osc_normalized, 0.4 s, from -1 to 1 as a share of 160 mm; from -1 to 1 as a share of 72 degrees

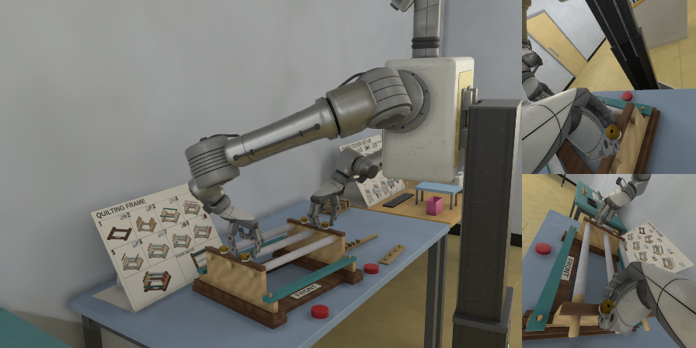R 422 -269 179, 0 -1 -100, 68 73 -1, 31, tips 15 27 134, 26 74 135, 7 74 135, -11 45 67. L 528 91 183, 0 1 -100, 80 60 0, 31, tips 15 -27 134, 26 -74 136, 7 -74 136, -11 -45 67. Base. Camera -211 1291 739, 48 -85 -22, -87 -49 -3

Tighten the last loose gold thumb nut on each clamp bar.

[0.004, -0.011, -0.004, 0.001, 0.002, 0.518, 0.39, 0.000, 0.000, 0.000, 0.000, 0.000, 0.000, 0.000, 0.000, 0.000, 0.000, -0.004, 0.015, 0.007, 0.008, -0.009, 0.004, -0.002, 0.533, 0.41, 0.000, 0.000, 0.000, 0.000, 0.000, 0.000, 0.000, 0.000, 0.000, 0.000, 0.002, 0.009, 0.000, 0.000, 0.000]
